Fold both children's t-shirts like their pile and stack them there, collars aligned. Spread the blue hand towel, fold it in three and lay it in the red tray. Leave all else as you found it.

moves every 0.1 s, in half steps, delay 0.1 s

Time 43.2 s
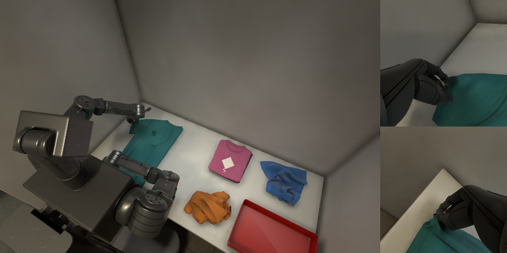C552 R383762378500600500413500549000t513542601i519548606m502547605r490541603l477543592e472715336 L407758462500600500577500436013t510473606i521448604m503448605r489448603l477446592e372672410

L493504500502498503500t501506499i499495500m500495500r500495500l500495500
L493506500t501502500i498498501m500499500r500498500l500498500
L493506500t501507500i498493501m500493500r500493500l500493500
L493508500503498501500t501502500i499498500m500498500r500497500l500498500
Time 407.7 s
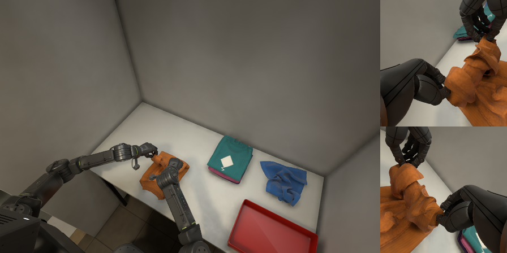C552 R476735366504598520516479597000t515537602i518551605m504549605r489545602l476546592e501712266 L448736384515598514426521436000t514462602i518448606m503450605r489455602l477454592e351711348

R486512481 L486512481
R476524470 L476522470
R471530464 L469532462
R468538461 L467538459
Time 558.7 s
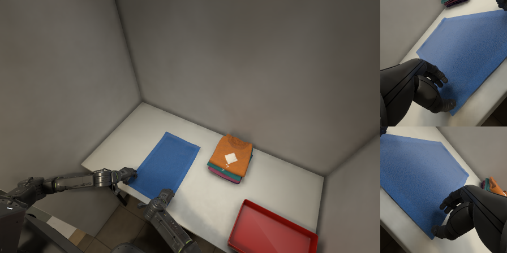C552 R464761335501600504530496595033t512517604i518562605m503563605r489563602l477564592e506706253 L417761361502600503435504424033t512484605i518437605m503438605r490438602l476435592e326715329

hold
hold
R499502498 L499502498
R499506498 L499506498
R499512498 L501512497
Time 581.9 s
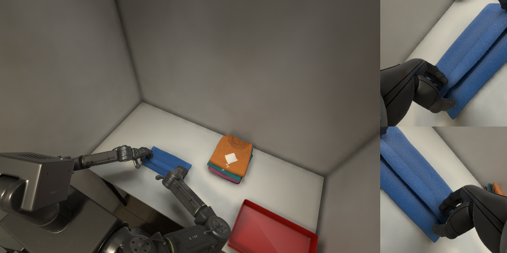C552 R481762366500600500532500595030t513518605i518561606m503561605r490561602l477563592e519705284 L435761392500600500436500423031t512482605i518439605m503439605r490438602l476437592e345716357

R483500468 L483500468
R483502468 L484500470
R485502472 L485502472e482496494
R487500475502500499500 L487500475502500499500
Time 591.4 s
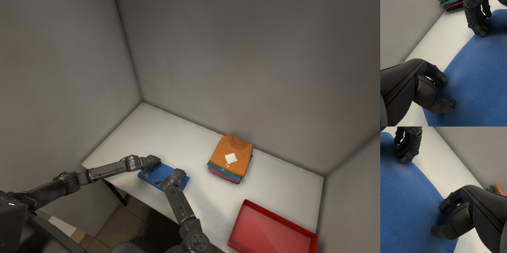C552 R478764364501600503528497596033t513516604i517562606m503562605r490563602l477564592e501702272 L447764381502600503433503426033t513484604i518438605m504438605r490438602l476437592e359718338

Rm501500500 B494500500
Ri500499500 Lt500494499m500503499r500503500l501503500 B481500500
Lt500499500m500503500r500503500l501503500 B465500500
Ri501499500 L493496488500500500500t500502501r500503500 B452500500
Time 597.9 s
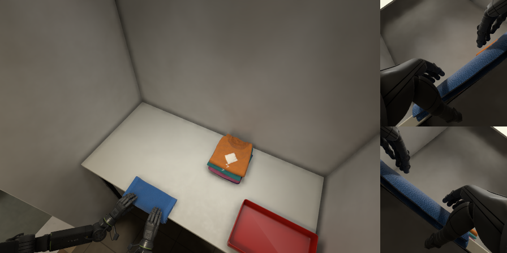C552 R452771318523546586512411545075t513495605i518583606m504583606r489584602l477582589e468726218 L422771334560547565468588466075t512504604i518417605m503417605r489416603l477418589e328733277

R513492525t500502500i500499500m500498500r500498500l500499500 L513492525t500497500i500503500m500503500l500501500
R510488515t500503500m500499500r500497500 L508488516t500494501i500503501m500501500r500503500
R504484507t500509501i500496501m500497500r500494500l500498501 L503484508t500489501i499506501m500502500r500507500l499504502
R501482497t500503500i500496500m500496500r500496500l499498501 L497484499t500496500i500505500m500505500r500503500
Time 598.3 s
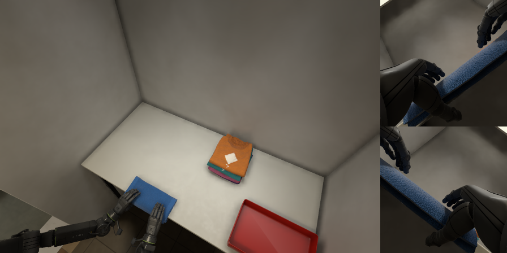C552 R455770324523547585512412545070t513499605i518582606m504582606r489582602l478579590e467725222 L426770340560547565468588466070t512502604i518420605m503419605r489418603l478421590e331733280

R498484489t500502499i500494499m500496499r500495500l499497501 L493484493t500497500i500502500m500502500r500505500l499501501
R496486486i500493499m500495500r500495500l500496501 L492486486t501490500i500505500m500504500r500505500l500502501
R493488485t500503499i500497499m500493500r500495500l500495501 L490488485t500497500i500503500m500504500r500503500l500505501
R493490485t500505500i500495500m500495500r500495500l500495500 L492490486t500497500i500503500m500505500r500504500l500506500
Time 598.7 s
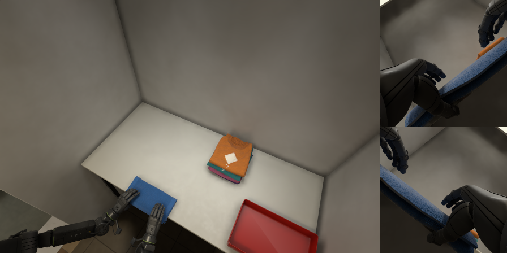C552 R455768323523547585512412545060t513503605i518574605m504577605r489576602l477575591e469725220 L425768339560547565468588466058t513494605i518424606m503422605r489425603l477424591e329733280

R493490485t500506500i500494500m500493500r500495500l500495500 L491492489t500498500i500505500m500507500r500507500
R494492487t500505500r500495500l500496500 L492492491i500508500m500510500r500504500l500504500
R494492490t500505500i500495500m500495500r500495500l500495500 L492492491i500505500m500507500r500505500l500505500
Rt499505500i500495500m500495500r500495500 Lt500497500i500505500m500505500r500505500l500505500
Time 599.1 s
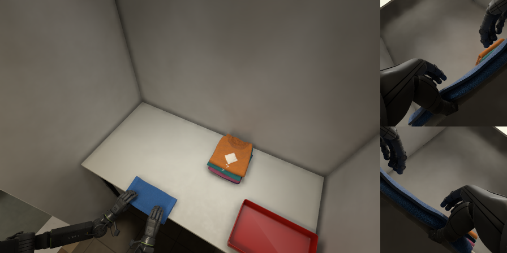C552 R454766321523547585512412545047t513509604i518568605m504569605r489569602l477569592e470725218 L424766337560547565468588466046t513490605i518431606m503431605r489431603l477430592e327733278

R499496494m500495500r500495500 L497494495i500504500m500504500
Rt500504500i500497500 Lt500496500r500504499
Rt500504500i500498500m500499500r500494500l500496500 Lt500499500m500501500r500503499l500501500
Rt501512498i500494499m500497499r500495500l500495500 Lt500493499i500505499m500502500r500507500l500506500
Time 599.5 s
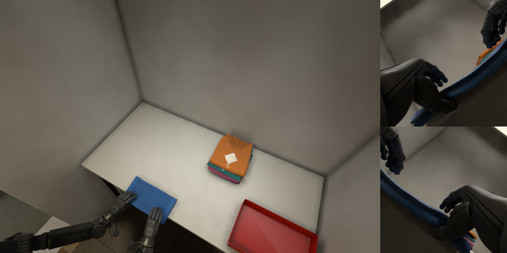C552 R454766320523547585512412545037t513514604i518563605m504564605r490564602l477565592e471725217 L423765337560547565468588466037t513487605i518437606m503437605r490436602l477435592e326733278

Rt500501500i500499500m500499500r500499500l500499500 Lt500498500i500500499m500501500r500500501l501500500
Ri500502500r500503500l500503500 Li500499500m499500500r500498500l500498500
Lm500499500l500497500
hold
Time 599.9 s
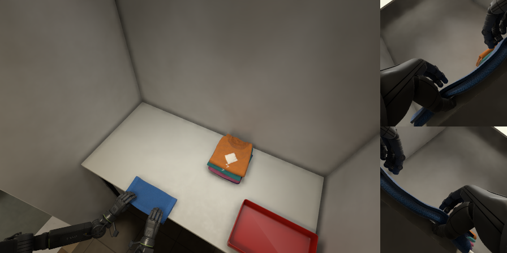C552 R454766320523547585512412545031t513518604i518561605m504562605r489561602l477563592e471725217 L423765337560547565468588466033t513484605i518438605m503438605r489438603l477436592e326733278

hold
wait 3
Rt500501500i500499500m500499500r500496500l500496500 Lt500497500i500501500r500505500l500505500
Rt500507499i500497500r500495500l500494500 Lt500491498i500504499m500502499r500506500l500506500
Rt500502500i500499500m500498500r500498500l500498500 Lt500497500i500503500m500502500r500501500l500502500
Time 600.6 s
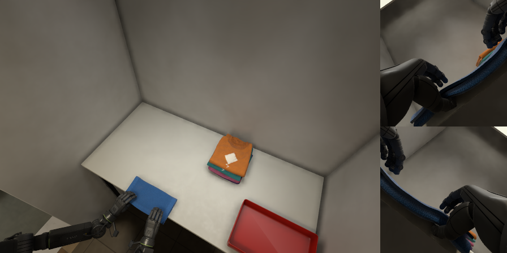C552 R454766320523547585512412545034t513516604i518563605m504562605r489563602l477565592e471725217 L423765337560547565468588466034t513484605i518437605m503437605r489437602l477436592e326733278

Rt500503500i500499500r500497500l500497500 Lt500495499i500503500r500503500l500502500
Rt501510498i500495499m500496499r500497500 Lt501489497i500505499m500503499r500503500l500502500
Rt500501500i500499500m499500500r500499500l500499500 L499500498t500499500i500501500m500501500r500501500l500501500
Rt500506499i500497500m500498500r500498500l500497500 Lt500496500i500503500m500502500r500503500l500503500
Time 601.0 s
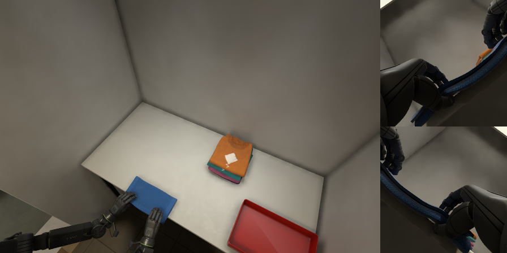C552 R454766320523547585512412545028t513520604i518561605m504560605r489558602l477560592e471725217 L423765337560547565468588466025t513478604i518441605m504439605r489442602l477440592e326733278

Rt499498501i500500501r500499500l500499500 Lt499504502i500500501r500501500l500501500
Ri500501500m500499500r500498500l500498500 Lt500501500m500500501r500502500l500502500
Rt501507498i500496499m500498499r500498500l500498500 Lt500493498i500505499m500503500r500503500l500503500
Rt500499500i500498500m500498500r500501500l500501500 Lt500502500i500501500m500503500r500499500l501499500
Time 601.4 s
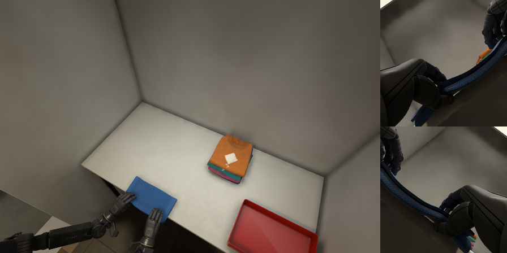C552 R454766320523547585512412545022t513524604i518559605m504558605r490555602l477557592e471725217 L423766337560547565468588466020t513475604i518444606m504441605r489445602l476443592e326733278

Rt500503499i500498500m500499500r500499500l500498500
Rt501509498i500496499m500498500r500498500 Lr500498500
Rt500497501i500499500m500499500r500501500l500501500 Ll500499500
Rt499498502i500497501m500496501r500499500l500499500 Li500501500r500504500l500504500
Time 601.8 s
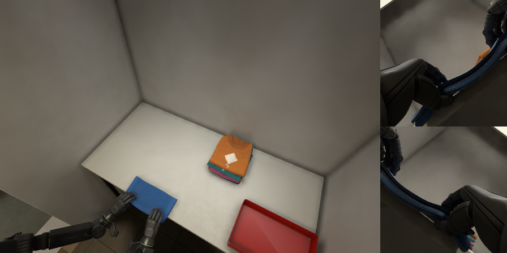C552 R454766320523547585512412545012t513530602i517554604m504556605r490554602l477555592e471725217 L423766337560547565468588466020t513477604i518445605m504444605r489444602l477442592e326733278

Rt499496502 Lt500494499i500504499m500501500r500506500l500506500
Rt500504499i500499500m500499500r500496500l500496500 Lt500498500i500503500m500502500r500502500l500501500
Rt501515496i500494498m500496499r500494500l500495500 Lt500496499i500502499r500503500l500503500
Rt501516495i500493497m500496498l500495500 Lt501489497i500506498m500503499r500503500l500503500
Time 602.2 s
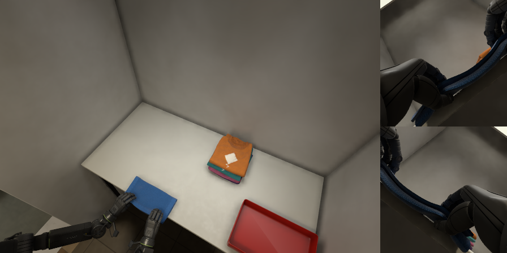C552 R454766320523547585512412545012t513528604i517553605m504553605r489552602l477553592e471725217 L423766337560547565468588466015t513474604i518447605m504445605r489448602l477446592e326733278

Rt501509498i500495499m500497499 Lt502481493i500510496m500505498l500504500
Rt501513495i500493498m500496498 Lt502483493i499510497m500505498
Rt502517493i499490497m500495498 Lt501486494m500504499r500502500
Rt502518492i499489496m500494498r500498500l500499500 Ll500501500
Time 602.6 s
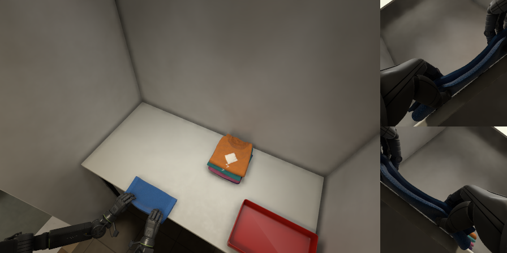C552 R454766320523547585512412545006t513533603i518552605m504552605r489549603l477549592e471725217 L423766337560547565468588466005t513467602i517450604m504449604r489451602l477450592e326733278

Lt502486494i500510497m500504499r500502500l500502500
Lt502485494i500511497r500502500
hold
Rr500498499 Lt502484493i500511496m500504498r500502500l500501500
Lt502483493i500512496m500505498r500503500l500502500
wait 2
Lt501482493l500501500
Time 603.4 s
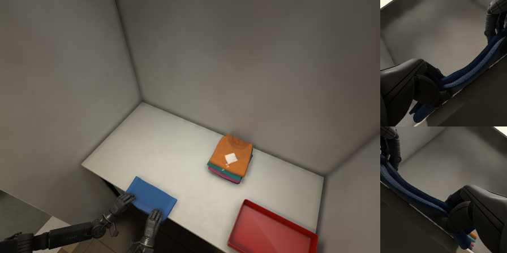C552 R454766320523547585512412545005t513533603i517551605m503552605r489548602l477548592e471725217 L423766337560547565468588466004t514468603i519451605m503451604r489454603l477454592e326733278

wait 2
R499494498498500501500 L499494498t501482492i498513495m501505498r500502499l500501500e499502491
R500490500 L499490498498500501500
R501480502494500501500 L500480500495500503500
R499472503492500503500e520488494 L501472502493500504500
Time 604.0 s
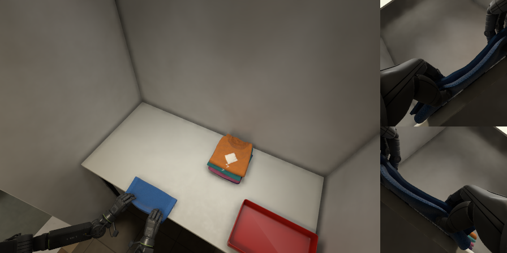C552 R454765320523548585513412546005t513533603i517551605m503552605r489548602l477548592e471724216 L423765337560548564467588465004t514467603i518451605m504451604r489455603l477455592e326733277

R500464504489500502500 L502466503493500507500
R503460505489500502500l500499500 L504460507491500508500
R506456510486500504500 L507454512489500512500
R510452515484500505500t502518492 L508452516487500513500
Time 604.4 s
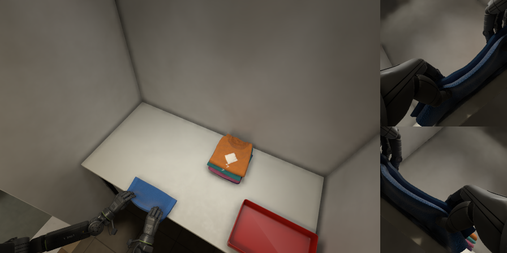C552 R454759321522553582514415551005t513533603i517551605m503552605r489548602l476548592e475722215 L424759338558554562464584461004t514467603i518451605m504451604r489456602l477455592e324734273

R510450520483500506500 L510452520487500513500r500501500e550516429
R511450521482500504500 L511444521489500509500e529506482
R512448523482500504500i500489496m500494498 L514440522489500509500
R513444528478500507500 L515440524485500514500
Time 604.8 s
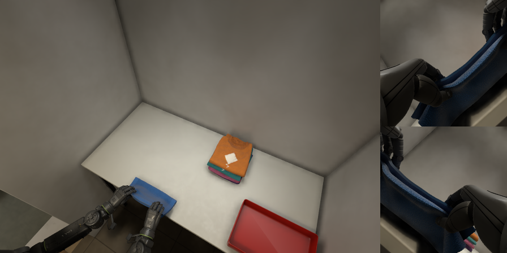C552 R456751324521562575517422560005t513533603i517551605m503551605r489547602l476548592e479719215 L426751341554562557458579454004t514467603i518451605m504451604r489457602l477455592e330736264

R514436529474500507500 L514442527481500519500
R515428528472500508500e544448536 L517438527479500523500t501481492
R518424524469498507500 L519430523478502521500m500505499
R520424521468498508500 L520428516479502520500
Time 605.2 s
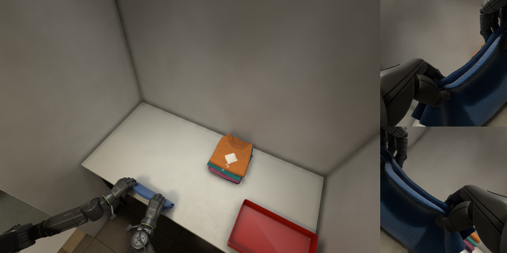C552 R459741329518574565520432571005t513533603i517551605m503551605r489547602l476548592e484713219 L429740346546572551451569447004t514468604i518451605m504451604r489457602l477455592e325730285

R527426516468496508500 L521428503479502515500i499513495l500501500
R541428505468494508500 L532430487480500510500i499514495m500505498r500501500
R556430496468490508500 L546432471480500506500e558478544
R570438484469488507500 L560440460479500501500t502480491m500505498
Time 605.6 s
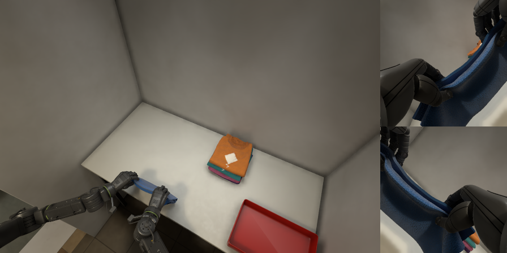C552 R464729331513585550520448583005t513533603i517550604m503551605r489547602l476548592e492701225 L433729346540582541445557439004t514468604i517452605m503452605r489457602l477456592e329723299

R577450476474486507500 L567450453482498497500
R574466471480488506500 L567466453485498495500t502479491
R569478467483488503500 L565478453487496494500
R566486466485488502500 L561486450489496493500e569500490
